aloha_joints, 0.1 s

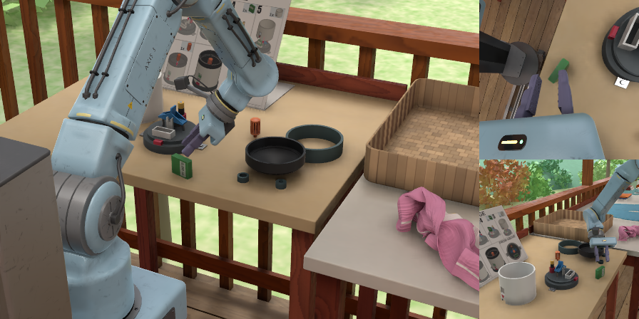R joints -4 44 -12 102 19 85 1, 517 79 873, -34 58 -74, 86 51 0, 29. Torso joints 477. Camera -670 -627 1572, 79 39 -47, 44 -90 0
[-0.076, 0.767, -0.202, 1.773, 0.327, 1.488, 0.013, 0.40, 0.477]

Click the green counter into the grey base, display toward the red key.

[-0.049, 0.737, -0.222, 1.861, 0.477, 1.410, 0.026, 0.40, 0.477]
